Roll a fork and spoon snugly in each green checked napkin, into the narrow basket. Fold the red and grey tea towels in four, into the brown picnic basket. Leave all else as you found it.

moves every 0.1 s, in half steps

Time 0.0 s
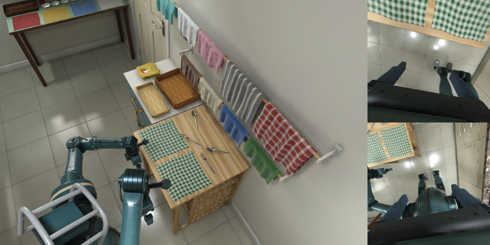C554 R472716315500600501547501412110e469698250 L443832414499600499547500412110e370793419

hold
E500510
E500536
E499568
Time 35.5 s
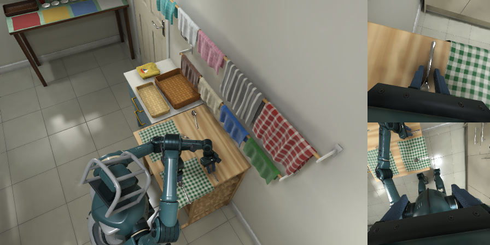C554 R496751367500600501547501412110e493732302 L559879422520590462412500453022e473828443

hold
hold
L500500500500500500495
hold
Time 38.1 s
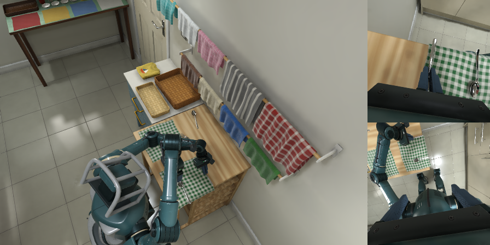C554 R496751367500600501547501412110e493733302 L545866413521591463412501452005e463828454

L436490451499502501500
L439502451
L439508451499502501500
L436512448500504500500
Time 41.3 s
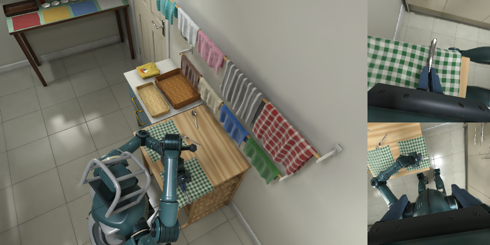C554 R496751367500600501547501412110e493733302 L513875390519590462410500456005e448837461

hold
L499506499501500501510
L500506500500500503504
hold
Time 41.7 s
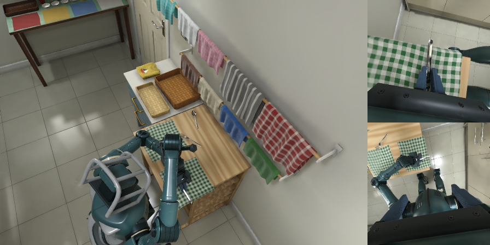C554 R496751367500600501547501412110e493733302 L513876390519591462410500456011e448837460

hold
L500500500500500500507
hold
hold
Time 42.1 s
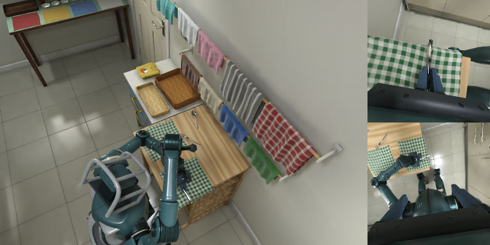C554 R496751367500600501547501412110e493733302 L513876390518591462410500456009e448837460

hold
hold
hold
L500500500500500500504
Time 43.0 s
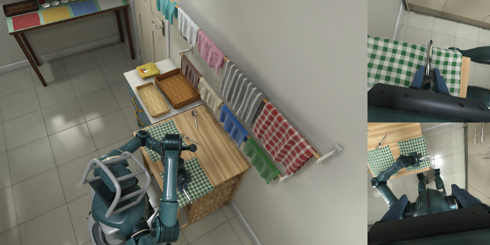C554 R496751367500600501547501412110e493733302 L513876390518591462410500456024e448837460

L499490501
L499480501
L497470503500500500503
L497466503500500500504
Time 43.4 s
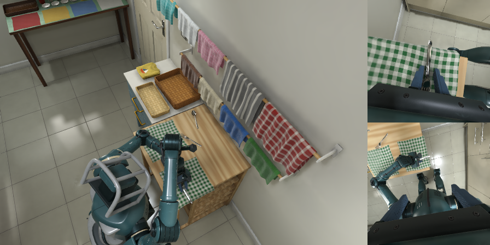C554 R496751367500600501547501412110e493733302 L513872390518591462410500456027e448836461

L497470506
L495476506500500500504
L481488512501500501500
L461496521504500501504
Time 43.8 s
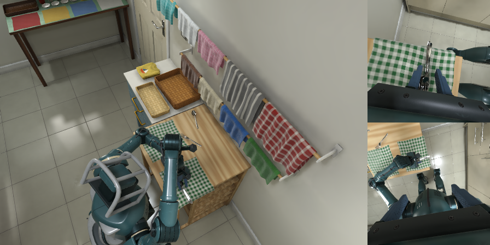C554 R496751367500600501547501412110e493733302 L511867392518591462410500456032e448833462

L437502532506498503500
L418502538506498503504
L409502541506498503500
L412500538506498503504
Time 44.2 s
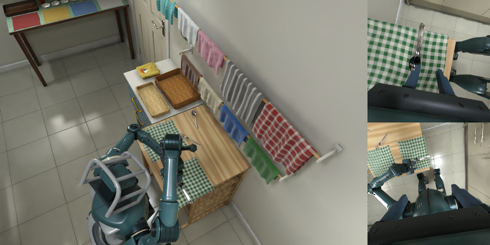C554 R496751367500600501547501412110e493733302 L498867398518592466411500455040e433831469

L432502529504498504500
L451502520504498504500
L473500511
hold
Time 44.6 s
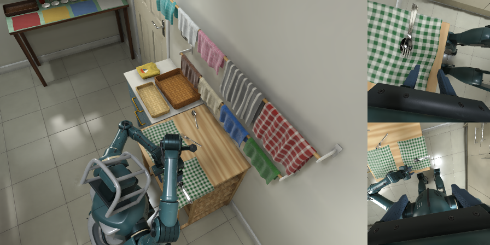C554 R496751367500600501547501412110e493733302 L484867404516594470412500453044e422828472

hold
hold
hold
hold
R500502503
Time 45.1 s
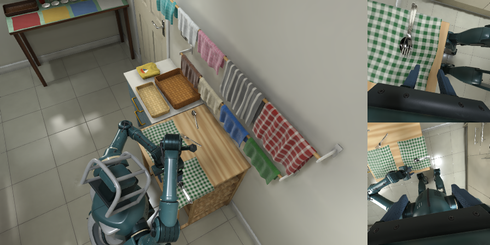C554 R496751367500600501547501412110e493733302 L484867404516594470412500453044e422828472

R499508507502500504500
R496514516504500507500
R496522524506502511500
R492530534508502515500
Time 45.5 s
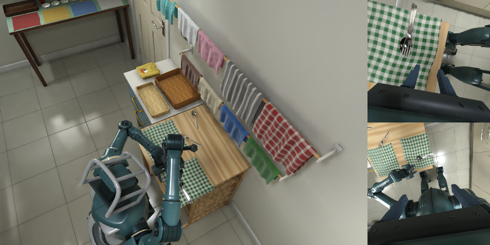C554 R495755371494600504546506412110e495734302 L484867404516594470412500453044e422828472

R487536540511502521500
R482538546512504525500e540518507
R476542549514506529500e548522510
R470546555512510534500e548526510
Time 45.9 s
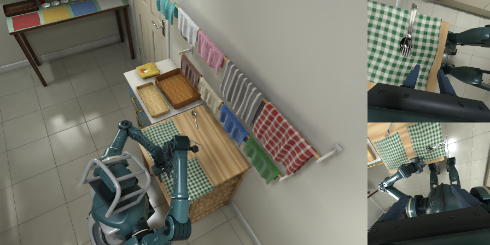C554 R491763381475596513541522411110e503737304 L484867404516594470412500453044e422828472

R462546555511512541500e550530511
R455542556511516546500e555536511
R451536555511520552500e560542510
R445530553509522558500e563548510
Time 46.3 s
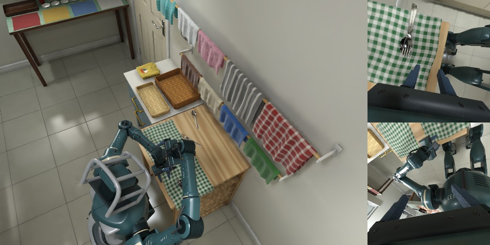C554 R481772393446581524519539410110e514744307 L484867404516594470412500453044e422828472

R443520551505526562500e561554508
R445512550499530568500e563562510
R452502545495534572500e560566507
R463490545488538577500e557570504
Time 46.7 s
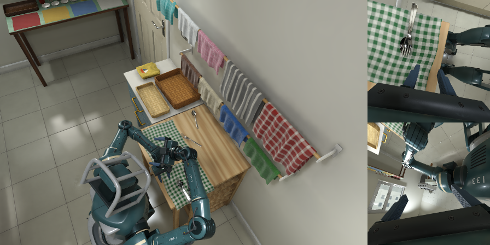C554 R471774402423552537483539409110e527757309 L484867404516594470412500453044e422828472

R477482545481540581500e552574503
R496478545477542583500e547574500
R514480546469544586500e542574496
R537486548462546587500e537574496
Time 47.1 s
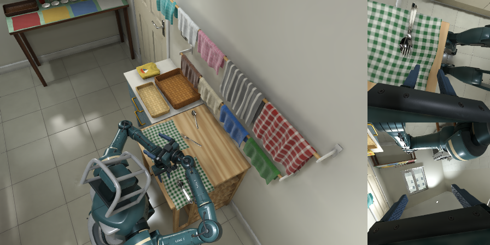C554 R471769412420507559440492420110e537772309 L484867404516594470412500453044e422828472

R555500552454548589500e531572493
R574516550450550591500
R583538546446548589500
R589562540442546588500
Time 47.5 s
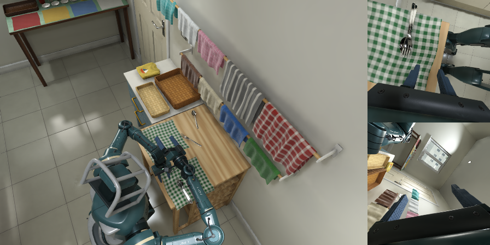C554 R484772421444490582442434452110e542786307 L484867404516594470412500453044e422828472

R591586531439546588500
R585606517439546585500
R574620501439546580500
R559634487437544575500
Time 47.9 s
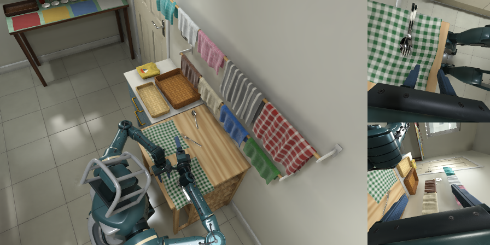C554 R503797425481510598497401510110e545800305 L484867404516594470412500453044e422828472

R546640472436542571500e502548486
R531644455435540566500e501546487
R515638443439536558500e501544482
R504632432439534553500e500540483
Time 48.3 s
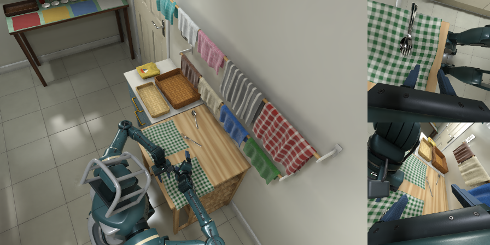C554 R509827415494548587549425545110e545810301 L484867404516594470412500453044e422828472

R494620422440532546500e497540486
R485608417443530540500e497536486
R479592417449528534500e497530486
R478580419451524528500e495530490
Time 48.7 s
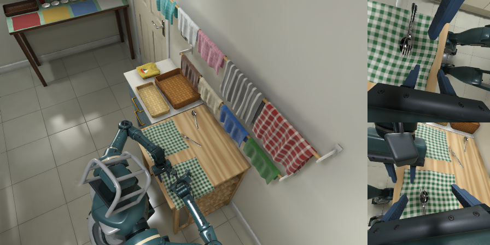C554 R506849398492577563577464553110e545818298 L484867404516594470412500453044e422828472

R478566421455520524500e494526492
R478554427460516520500e495524490
R478544433464514515500e496520493
R481534444469510512500e497518494
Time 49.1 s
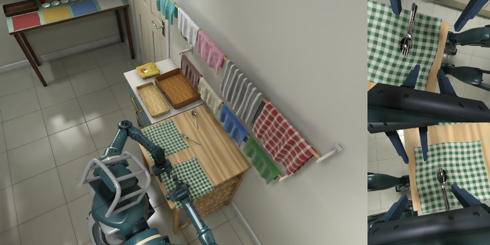C554 R501860382487590541586490550110e544824295 L484867404516594470412500453044e422828472

R486524454476508511500e497514492
R489516465482506508500e497508497
R491510478489504503500e499504499
R494506489493502502500e500504500
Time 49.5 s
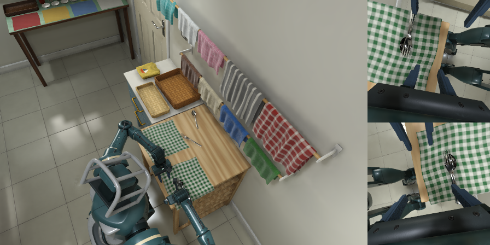C554 R499864376484594531588500547110e543826294 L484867404516594470412500453044e422828472

hold
hold
R503504500496500496488 L500504503506500503500
R504510498491500492475 L500506506511498502500
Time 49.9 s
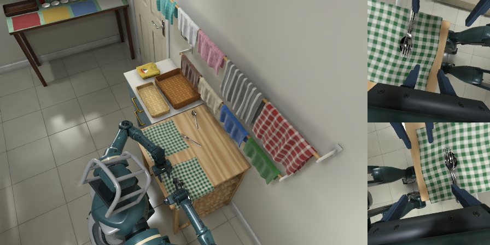C554 R499864375486595528588499547105e543826295 L484868404515595472412500453044e423828472

R504516498490500490500 L499510507513498504500
R504522496490500490473 L497514509514500505503
R503526497488498492500 L496518510514500505500
R504530498488498492478 L496520510514500502500
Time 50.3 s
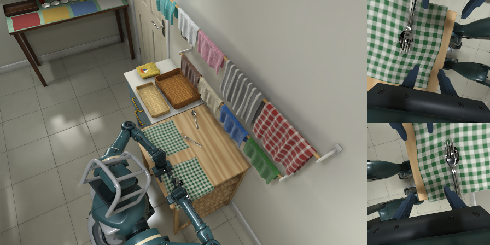C554 R500868375491597521588498547073e543826300 L484870406513597481412502453047e426829471

R504530498488500489500 L497522509514500502500
R504530496488500489483 L497520509514500505500
R504526496490500490500 L497520509514500505500
R504522496491500492500 L499518507513500504500
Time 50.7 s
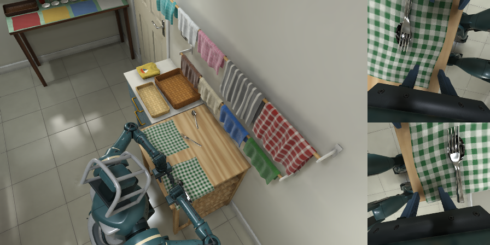C554 R501875374499599512588495548048e542827305 L483875408510599492412505453047e430831470

R501518499494500495500 L499516504509498503500
R500516500 L500514500
R500514500 L500514500
R500514500 L500512500
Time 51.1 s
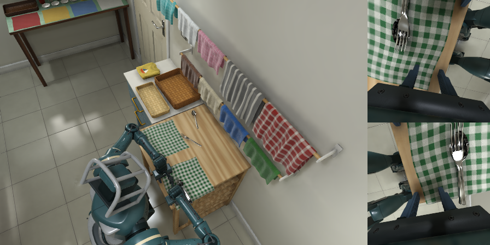C554 R501877374501599511588494548048e542828306 L483878408509599495412505453047e431832469

R500516500 L500510500
R500518500 L501508501
hold
hold
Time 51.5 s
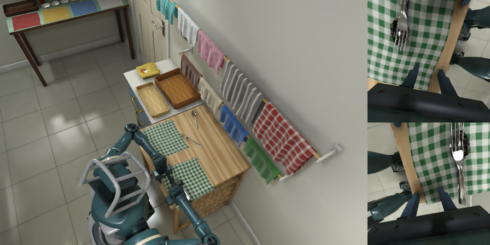C554 R501877374500600510588495548047e542828306 L483879408508600495412505453047e431832469

R500512500 L501506501
R500506500501500499496 L501504501500500500497
R501504501
R506504503503502497496 L507504504500500497495
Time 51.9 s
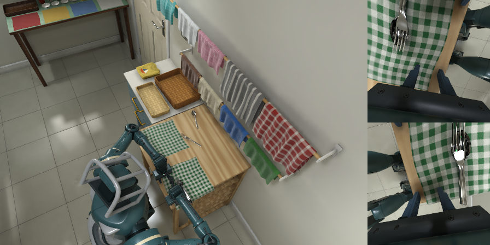C554 R501878374499600510588496548044e542828306 L483879408508600494412504453045e431832469

R507504504
R510504504501500499495 L510504507501500496495
R511504505 L510504507
R511504505501500499496 L511504505501500499495
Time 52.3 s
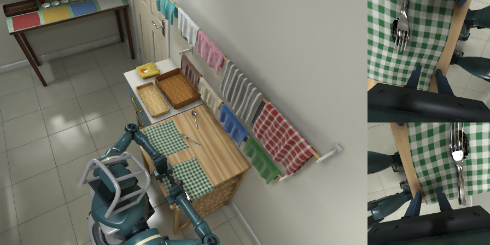C554 R502878374499600510588496548033e542828306 L483879409508600494412504453032e431832469

R511504505 L511504505501500499500
R510504504503500497495 L511504505501500496496
R510504504 L511504505
R509504505500502497500
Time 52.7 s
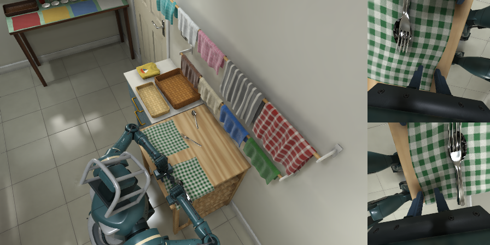C554 R502877375500599510588495548029e542828306 L484879409508600494412504453029e431832469

L509504505
R507504504501500499500
hold
hold
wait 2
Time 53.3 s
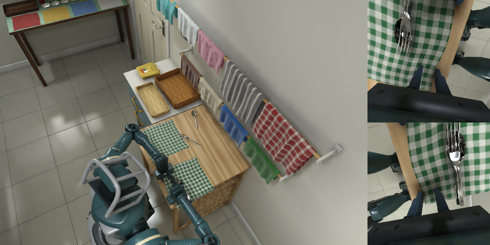C554 R503878375500600510588496548028e542828306 L484879409508600494412504453029e431832469

R507504504501500499495 L509504505501500499495
R510506504
R511506505 L509504505500500497495
R511506505501502499495 L510504504500500497495
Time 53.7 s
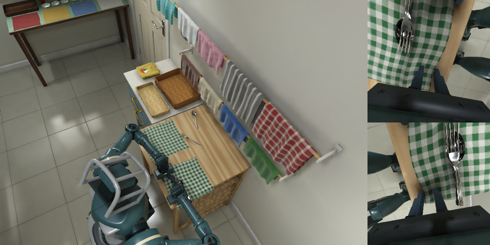C554 R503878375499600510588496548021e542827306 L485879409508600494412504453021e432832469

R511506505 L511504505
R510506504501500499495 L511504505501500499495
R510506504 L511504505
R507506504501500499495 L510504504501500496495
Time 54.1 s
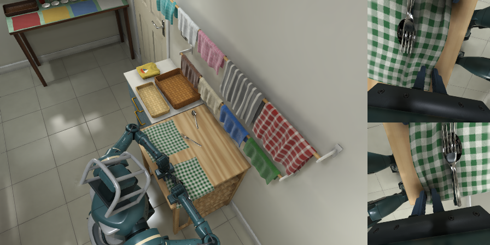C554 R505878376500599510588495548012e542827306 L486879410507600494412504453013e432832469

R507506504 L510504504
R506506503500500500497 L509504505500500497496
R507506504 L510504507
R506506503500500500497 L507504504500500500497
